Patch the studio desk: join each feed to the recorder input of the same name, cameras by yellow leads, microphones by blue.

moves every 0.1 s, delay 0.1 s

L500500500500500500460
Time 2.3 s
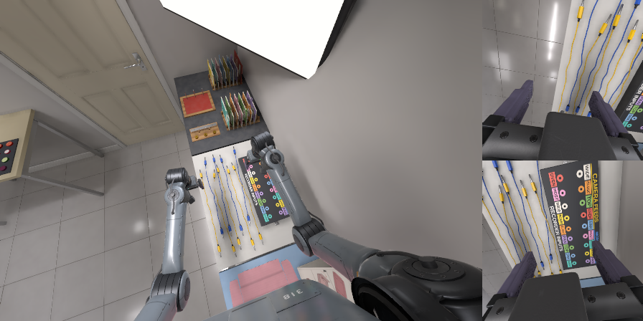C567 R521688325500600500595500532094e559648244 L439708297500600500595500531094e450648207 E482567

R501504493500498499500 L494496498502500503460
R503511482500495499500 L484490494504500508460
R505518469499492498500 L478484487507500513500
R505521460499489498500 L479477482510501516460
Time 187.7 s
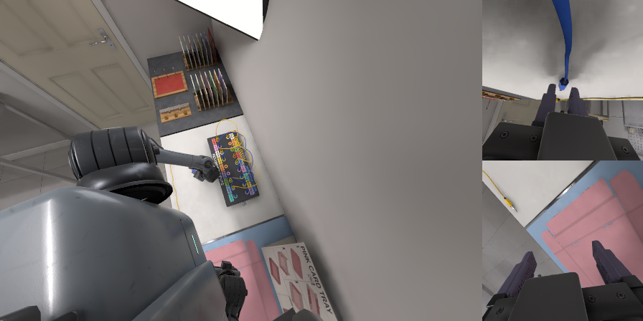C568 R479694211473596505595528485094e457627127 L426743330438571532454500411023e407634311 E564568

L497508502
L499504501
hold
hold
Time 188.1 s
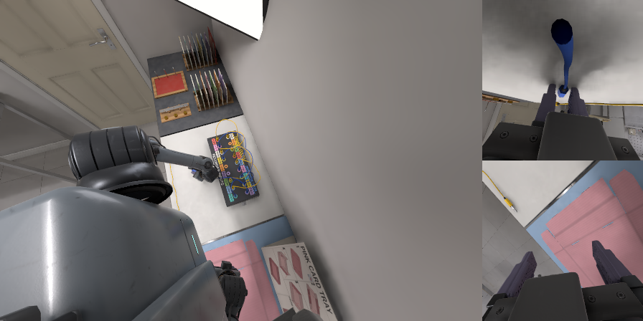C568 R479694211473596505595528485094e457627127 L425746331438572532454500411023e409634313 E564568

L499501500500500500476
hold
hold
hold
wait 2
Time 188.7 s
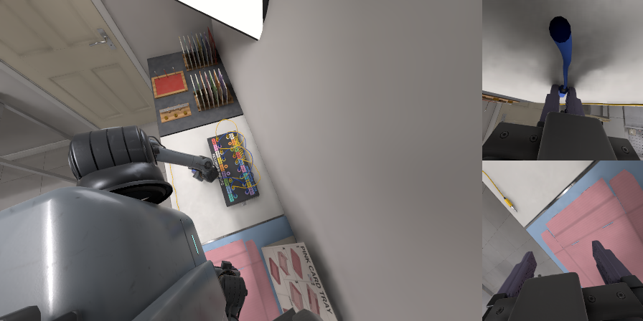C568 R479694211473596505595528485094e457627127 L425746331438572532454500411014e409634313 E564568

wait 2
L501488498500497499500
L503475497501493497500
L507472495504486494500
L511475492506480491500
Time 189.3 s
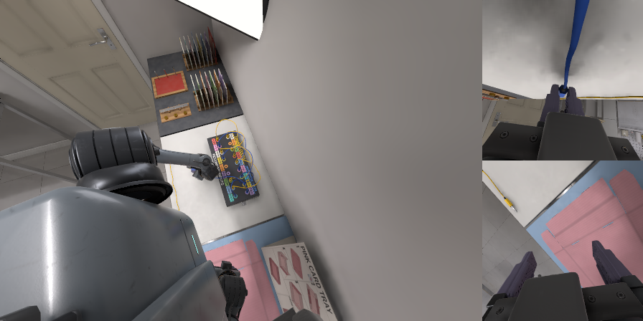C568 R479694211472596505595528485094e457627127 L426739330438574528461503408014e405633310 E564568

L515478489507476488500
L517481488508474487500
L520483487509474485500
L524484486509476483500
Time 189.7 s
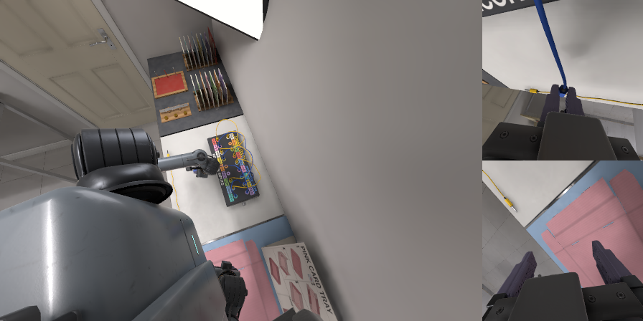C568 R479694211472596505595528485094e457627127 L433730326445582515498517401014e398635293 E564568

L526486487508480481500
L528488488508483478500
L528491490508486474500
L527493491508490472500
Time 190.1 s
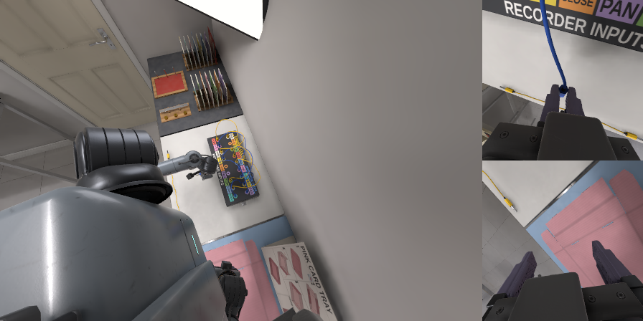C568 R479694211473596505595528485094e457627127 L445724320469594513534524409014e393633281 E564568

L527494492508494471500
L527495492508496471500
L526496494508497470500
L525496496509497470500
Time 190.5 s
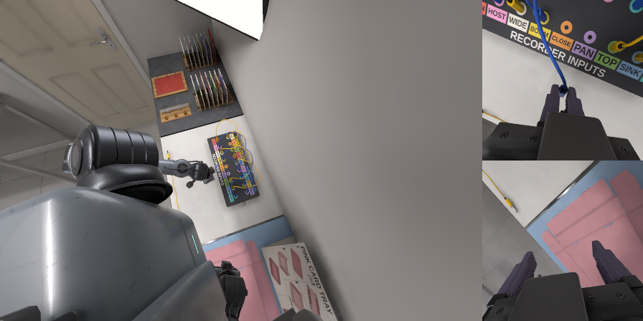C568 R479694211472596505595528485094e457627127 L459721316514596526553515417014e379614298 E564568

L524497500510497471500
L524497502511497472500
L525498505510498474500
L525499508508498479500
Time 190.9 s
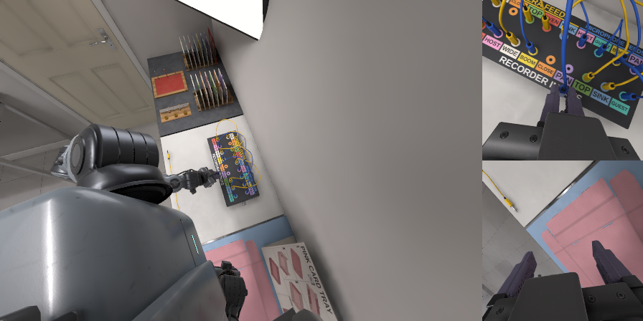C568 R479694211473596505595528485094e457627127 L468719317545580539561504421014e377614292 E564568

L525501513505499488500
L523503515
L516502513
L508502507
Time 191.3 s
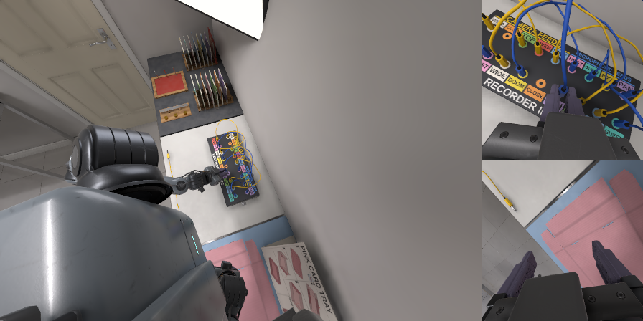C568 R479694211473596505595528485094e457627127 L478720323556570544562500421014e382621289 E564568

hold
hold
hold
hold
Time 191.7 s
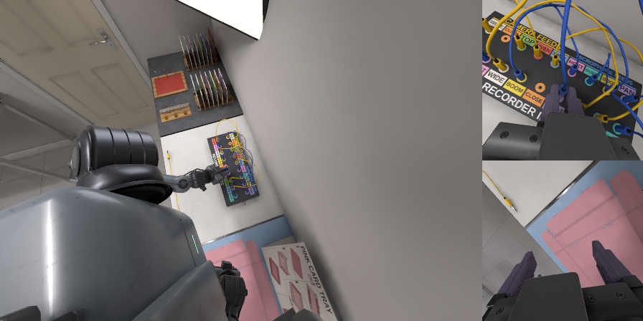C568 R479694211473596505595528485094e457627127 L479720324556570544562500421014e383622290 E564568

hold
L500503500
L500506500
L500508500500500499500
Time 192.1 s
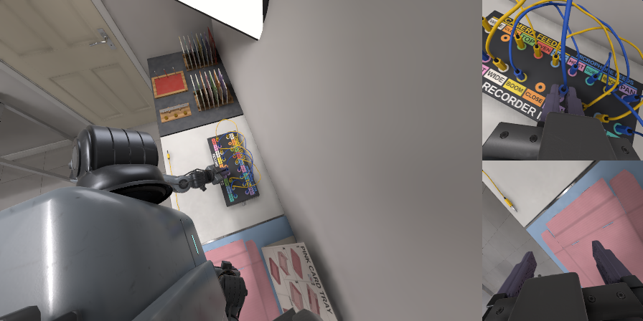C568 R479694211473596505595528485094e457627127 L479721324556570544562500421014e383622290 E564568

L500510500
L500511500
L500511500
L500511500
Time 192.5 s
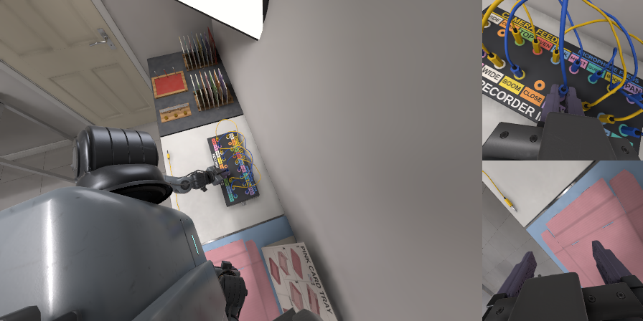C568 R479694211473596505595528485094e457627127 L479726324557569544562500421014e385625289 E564568

L500511500
L500512499
L500512499
L500514500
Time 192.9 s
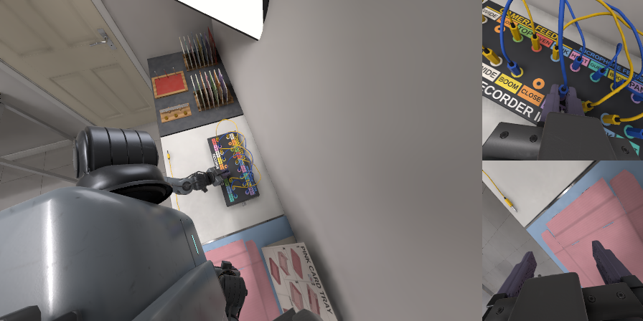C568 R478694211472596505595528485094e458627127 L479729324558568545562500421015e387627288 E564568

L500515500
L500513500
L500512500
L500512500
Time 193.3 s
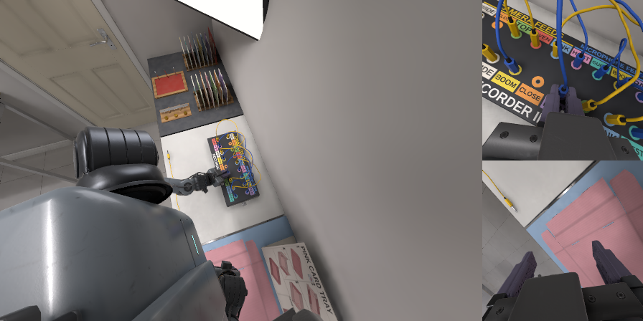C568 R478694211473596505595528485094e458627127 L479731324558568545562500421014e389628287 E564568

hold
hold
L500505500499499502500
L500500500500500500510
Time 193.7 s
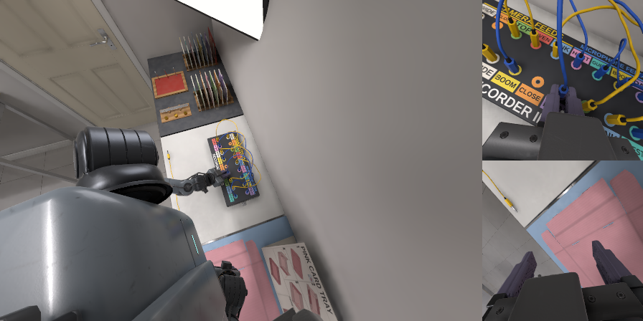C568 R479694211473596505595528485094e458627127 L479732324559567546562500421014e389629287 E564568

L500499500500500500509
hold
hold
L498498499
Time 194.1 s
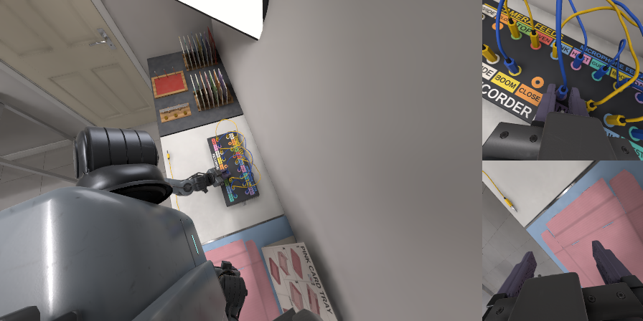C568 R479694211473596505595528485094e457627127 L479731324559567546562500421024e388628287 E564568

L493488495
L486478491
L479472488498501504500
L475472487496502509500
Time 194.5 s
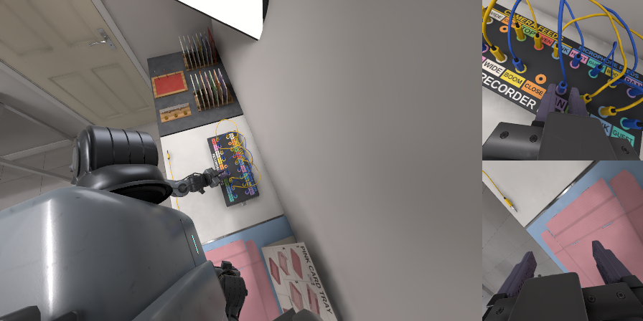C568 R479694211473596505595528485094e457627127 L475725321558568545562500421023e384624286 E564568

L473480491494503516500
L471490496492505523503e488473531
L470496501491506527500
L468498504491505528500
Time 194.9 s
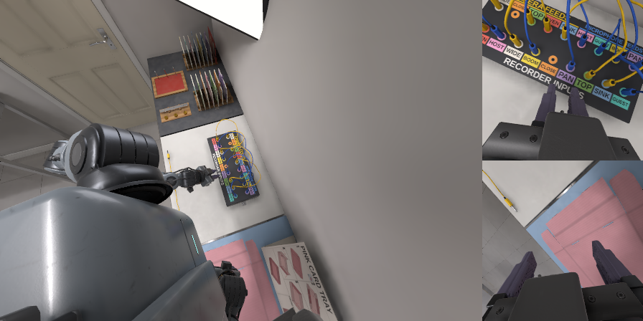C568 R479694211472596505595528485094e457627127 L463717318539586534556507417023e375611294 E564568

L465500504491505528500
L463501506492505528500e509492531
L463501509494506526500e512500526
L464502510495506525500e512514508
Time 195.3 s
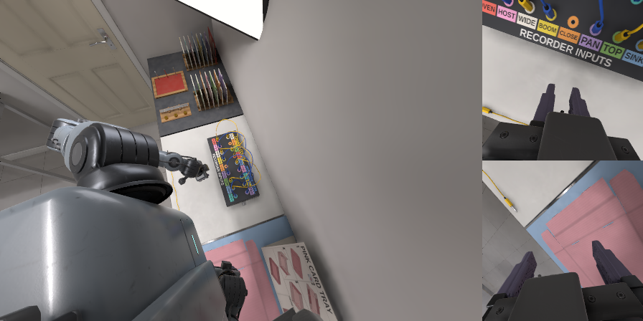C568 R479694211473596505595528485094e457627127 L447717319503598521544517412026e377605309 E564568

L461503510495508525500
L458504512495510526500
L455506514496513526500
L455508514497516525500
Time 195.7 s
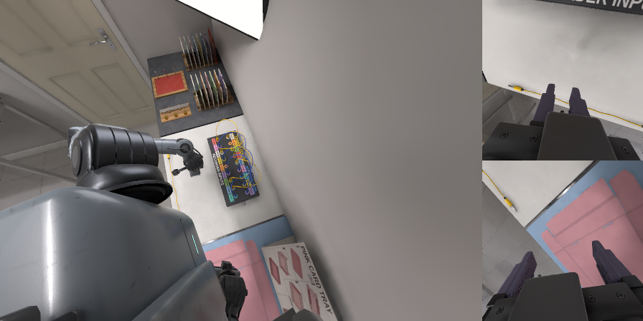C568 R479694211473596505595528485094e457627127 L430718324469594516523524406026e382612309 E564568

L455509515497519522500
L457510515498521520500
L459510516499523518500
L463511515498525515500
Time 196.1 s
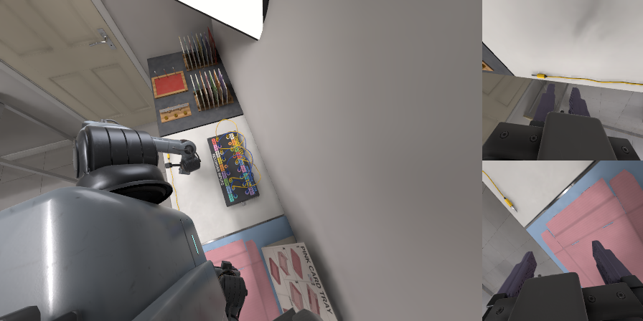C568 R479694211473596505595528485094e457627127 L411721330447581526486522404026e387614315 E564568

L466510515498525513500
L469509514499524512500
L473510512499524510500e518493522
L476511511499524509500e516498515
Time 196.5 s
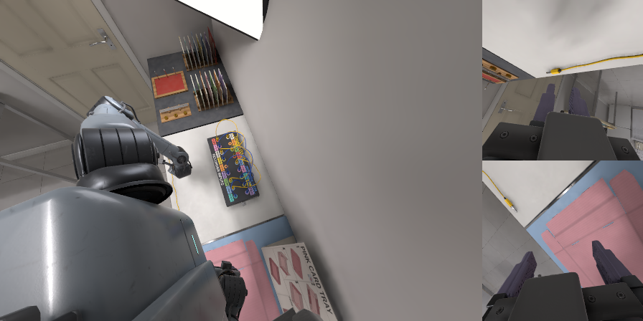C568 R479694211473596505595528485094e457627127 L397726337445570545447513416026e395608331 E564568

L478510509499523509500e517504510
L482510509500522508500e518511506
L485511509500521507500e518516502
L488511507500517506500
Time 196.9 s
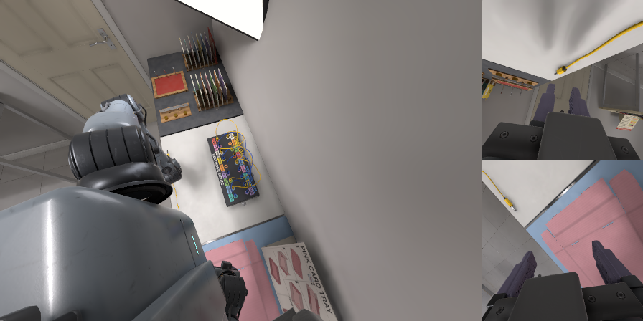C568 R479694211473596505595528485094e457627127 L388731342455564562421504439026e402609336 E564568

L493510505501512504500
L497507502500506502500
L499503500500502501500
hold
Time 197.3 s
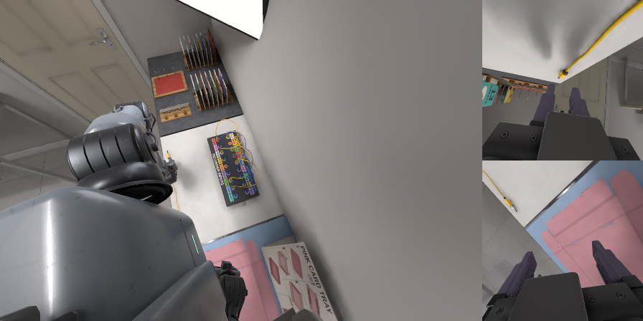C568 R479694211473596505595528485094e457627127 L385734344462562569412500452026e407615336 E564568

hold
hold
hold
L495504508
L490509517
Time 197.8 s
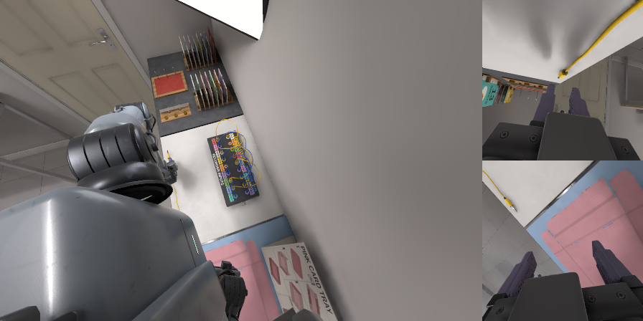C568 R479694211473596505595528485094e457627127 L385734344462561569412500452026e407615335 E564568

L488513521
L488515520
L491516517
L493515512499500500500
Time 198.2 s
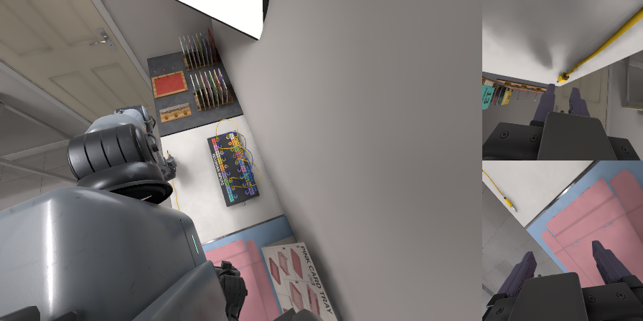C568 R479694211473596505595528485094e457627127 L380740352462561569412500452026e407618333 E564568

L496512507
L498508504
L499504502
hold
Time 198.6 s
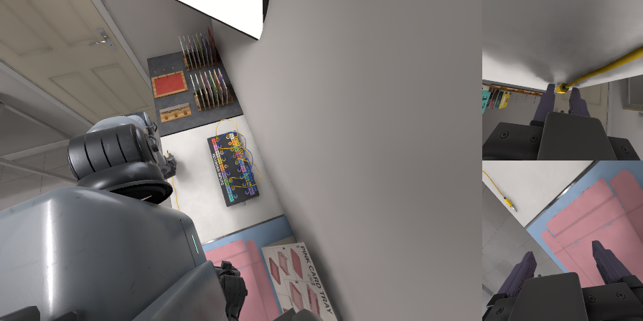C568 R479694211473596505595528485094e457627127 L378745356462562569412500452026e408622329 E564568

hold
L500500500500500500473
hold
hold
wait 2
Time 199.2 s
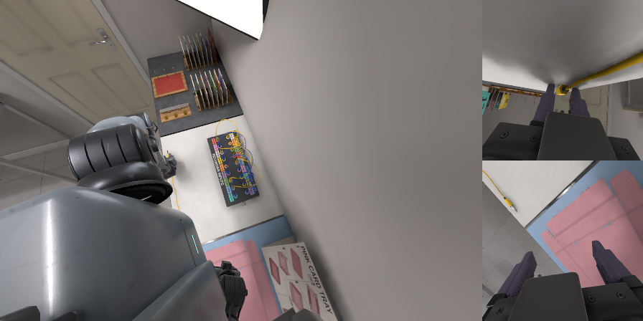C568 R479694211473596505595528485094e457627127 L378745356462562569412500452021e408622329 E564568

hold
hold
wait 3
L501487500499498498500
L504475499497495495500
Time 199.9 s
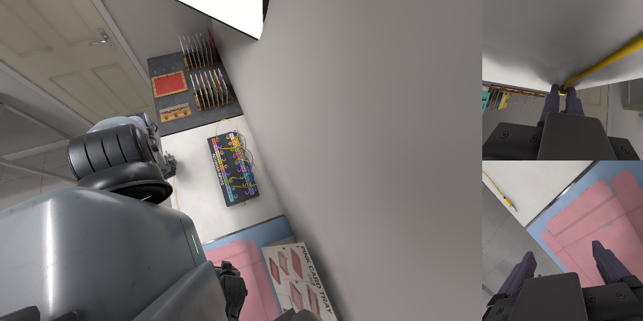C568 R479694211473596505595528485094e457627127 L378745355462562568413500451014e408622329 E564568

L508474501494489490500
L516479499491484485500
L524482498491481482500
L528484498491480480500
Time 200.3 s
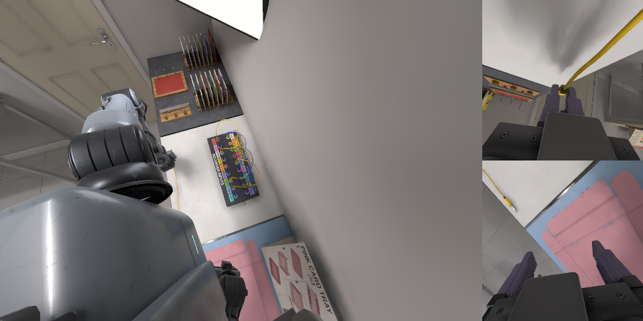C568 R479694211473596505595528485094e457627127 L383734355462575555424509436014e404606340 E564568

L532486498491480479500
L535487498492479478500
L539489497493479478500
L540490497494480478500
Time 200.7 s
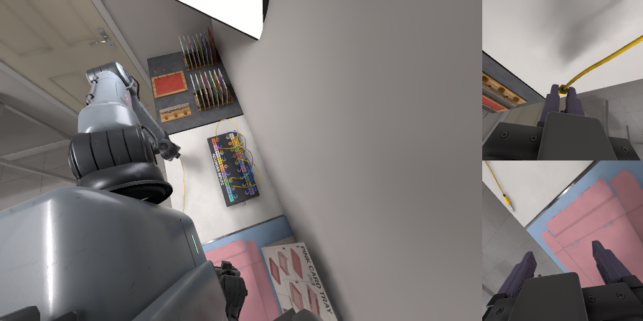C568 R479694211473596505595528485094e457627127 L398728354475590535452521414014e404590348 E564568

L542490498495480478500
L543491499495480477500
L545492499495480477500
L545493499496480478500
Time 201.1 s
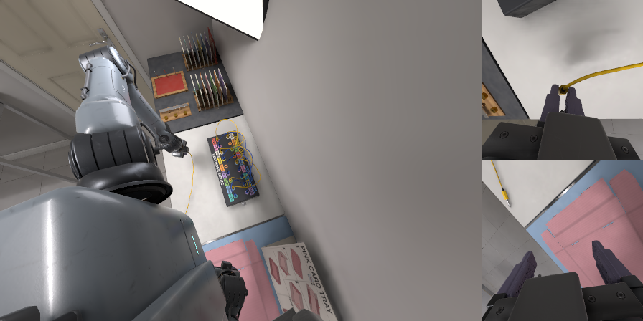C568 R479694211473596505595528485094e457627127 L416724354498597524489524404014e406582351 E564568

L545494499496480478500
L544494501497480477500
L543494503498480477500
L542495503498480477500
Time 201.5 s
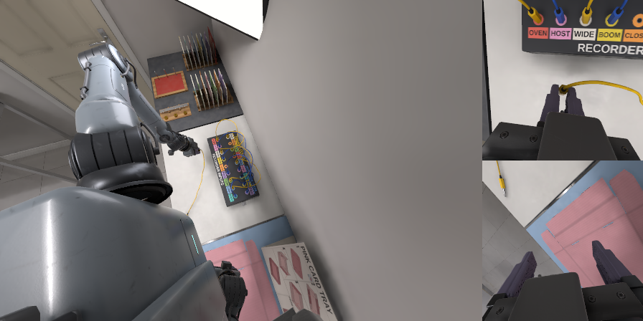C568 R479694211473596505595528485094e457627127 L436721354524594523526517405014e406581351 E564568

L542496504500480477500
L541497508501481479500
L544498516502484483500
L546499524502489489500
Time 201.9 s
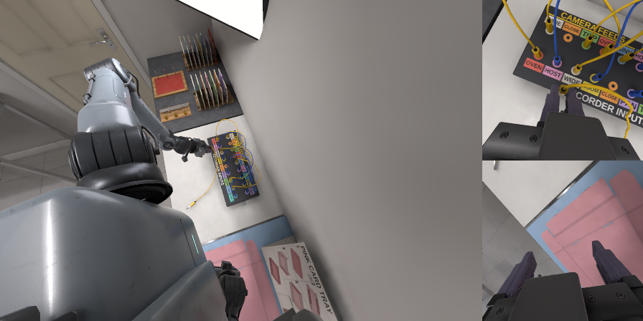C568 R479694211473596505595528485094e457627127 L455719357545583533556503417014e404588348 E564568

L545501529501495494500e510514500
L541502530
L534501526500500500500
L524501519
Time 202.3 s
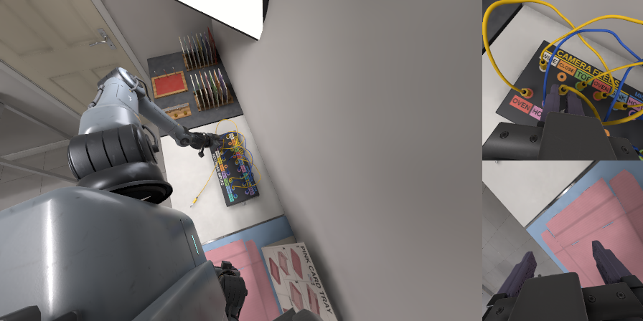C568 R479694211473596505595528485094e458627127 L474720370549578538562499421014e407596347 E564568

L515500511
L507500506
L502500503
hold
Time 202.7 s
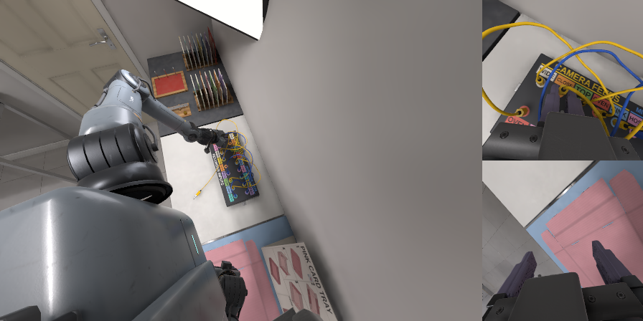C568 R479694211473596505595528485094e457627127 L479720375549579538562500421014e410598348 E564568

hold
hold
hold
hold
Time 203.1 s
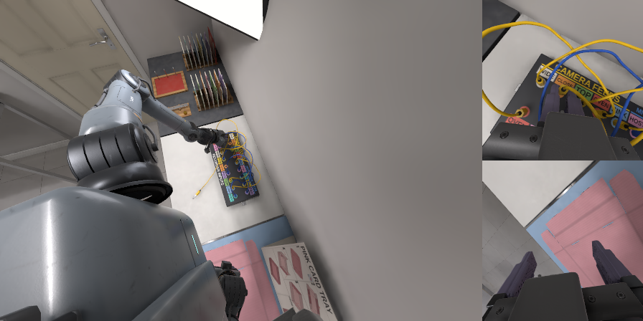C568 R479694211473596505595528485094e457627127 L479720375549579538562500421014e410598348 E564568

hold
hold
hold
L501504500
L501508500
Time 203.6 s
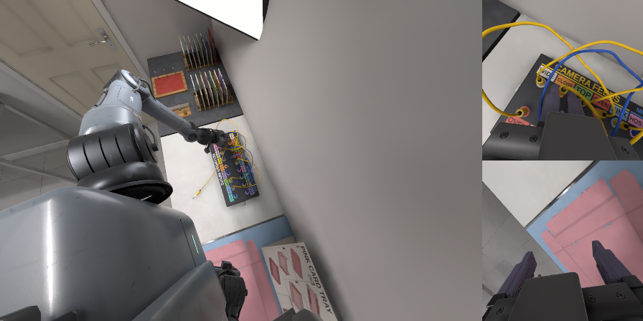C568 R479694211473596505595528485094e457627127 L479720375549579538562500421014e410598348 E564568

L501510500
L501510500
L500510500
L500511500
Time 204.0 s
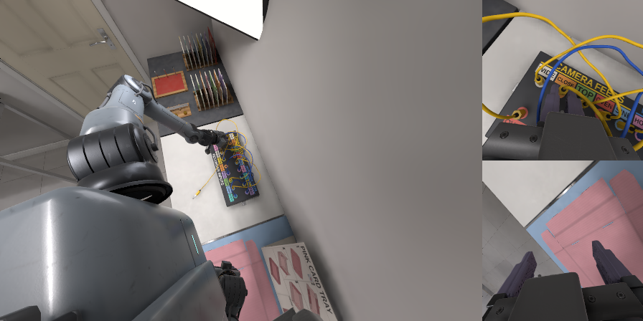C568 R479694211473596505595528485094e457627127 L480724375549579538562500421014e410602346 E564568

L500511500
L500511500
L500512500
L500512500
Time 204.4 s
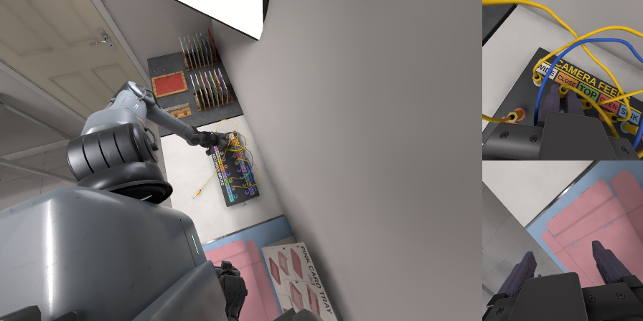C568 R479694211473596505595528485094e458627127 L480728375549578538562499421015e411606344 E564568

L499515499
L499516499
L499517499
L499515499
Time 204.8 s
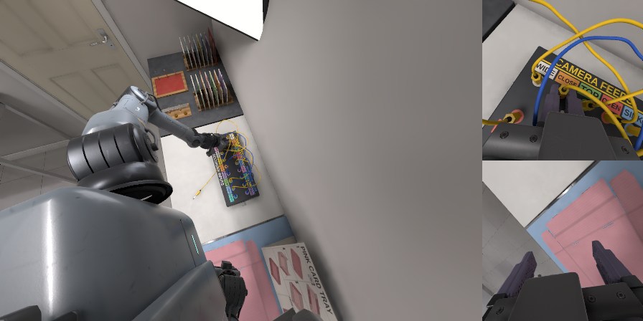C568 R479694211473596505595528485094e458627127 L480731375550577539562499421015e412609342 E564568

L499511499
hold
hold
L499504499500500501500
L500501500500500500510
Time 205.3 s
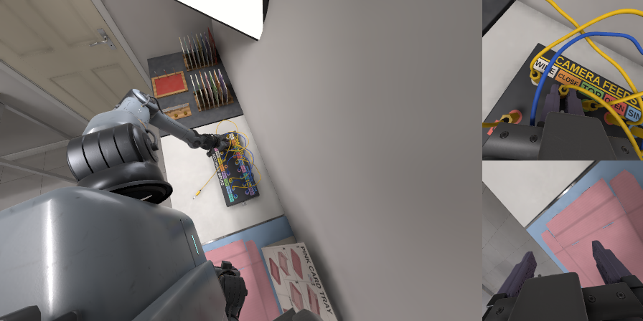C568 R479694211473596505595528485094e458627127 L480733375550577539562499421014e412611342 E564568

L500500500500500500509
hold
hold
hold
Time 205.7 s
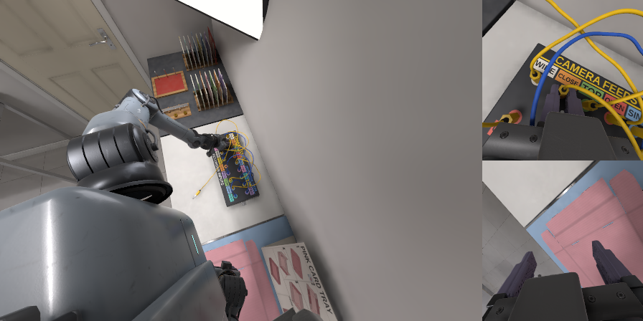C568 R479694211473596505595528485094e457627127 L480732375550577539562499421020e412611342 E564568

hold
L499497500
L493487495
L486476489
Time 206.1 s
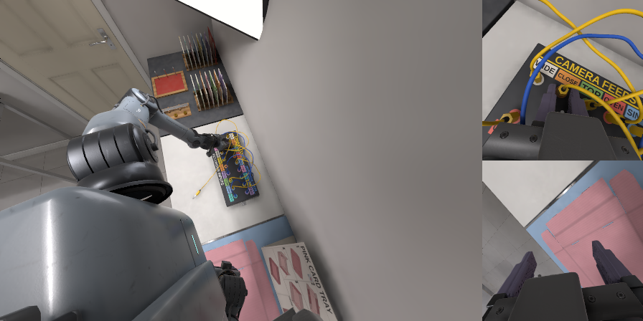C568 R479694211473596505595528485094e457627127 L479731375550577539562499421023e412610342 E564568

L477468482497499502500
L472465474492499503500
L469471465484498506500
L468481456477497510500
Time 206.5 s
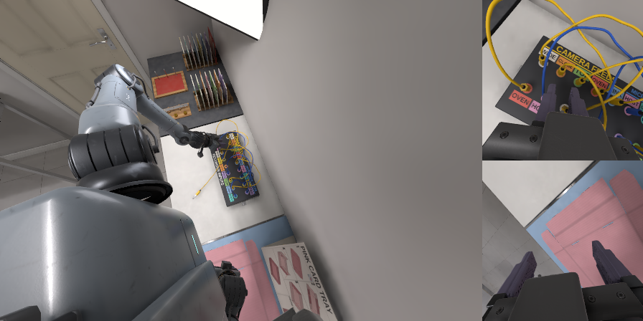C568 R479694211472596505595528485094e457627127 L469718365547582533563495422023e407594348 E564568

L470490451474498513500
L472497449473499514500
L474503448473499516500
L476507449475500519500
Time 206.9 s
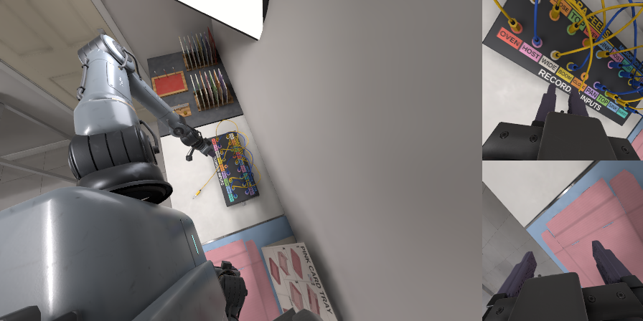C568 R479694211473596505595528485094e457627127 L456714343529596499568479430023e408577353 E564568

L478512450478500522500
L480515451480500524500
L482518454482499525500e510551490
L484520459484498526500e519558487
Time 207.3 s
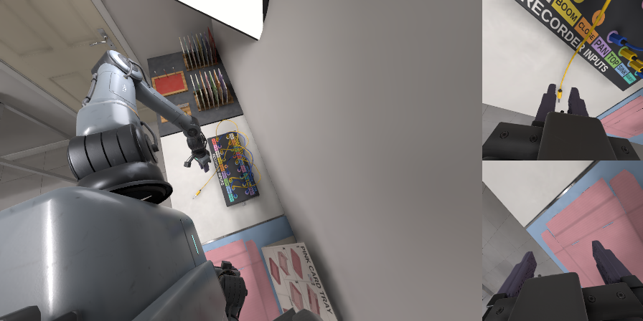C568 R479694211473596505595528485094e458627127 L447719322498595468575480437023e409586352 E564568

L488522465486498525500
L491522470489498523500
L493521478492498518500
L496519486494498512500
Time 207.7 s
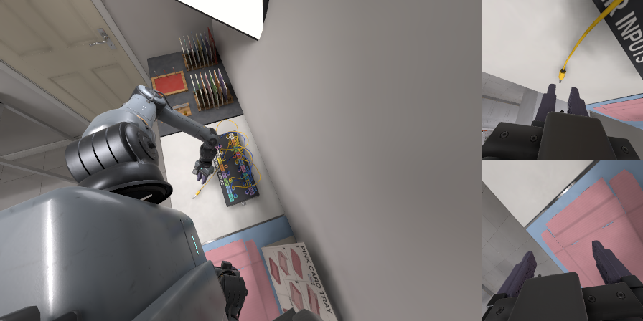C568 R479694211473596505595528485094e458627127 L442728308469581451581496442023e419610345 E564568

L497511494497499506500
hold
L500500500
hold
